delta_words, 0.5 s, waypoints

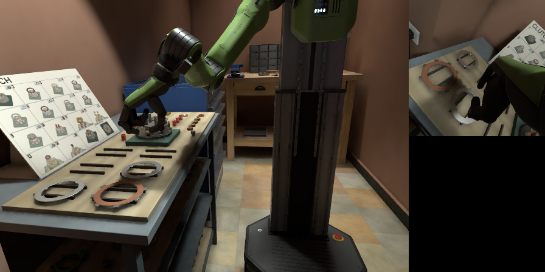R -151 181 584, -1 100 1, -99 -1 -13, 10, tips 18 29 106, 17 65 108, 7 43 74, -10 41 66. Base. Camera 1121, -1 31 95, 100 5 0

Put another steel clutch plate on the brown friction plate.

R left 69 down 76 away 15 tipnear 1 ccw 1 tipleft 3 open 2t500498500i500502500m500500500r500500500 B500500500
